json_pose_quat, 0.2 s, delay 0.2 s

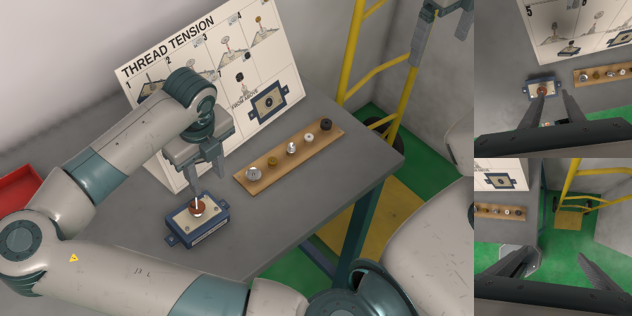R 438 -381 240, 0 0 -100, 0 -100 0, 128. L 506 152 126, 2 -11 -99, 6 -99 11, 46. Base. Camera -94 526 1097, 49 -37 -79, -59 -81 1
{"right": {"position": [0.438, -0.381, 0.240], "rotation": [0.001, -1.000, 0.001, 0.001], "gripper": 0.128}, "left": {"position": [0.506, 0.152, 0.126], "rotation": [0.054, 0.998, 0.031, 0.007], "gripper": 0.046}, "base": [0.000, 0.000, 0.000]}

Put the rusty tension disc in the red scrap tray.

{"right": {"position": [0.438, -0.380, 0.240], "rotation": [0.000, -1.000, 0.001, 0.000]}, "left": {"position": [0.503, 0.183, 0.090], "rotation": [0.060, 0.998, 0.031, 0.003]}}
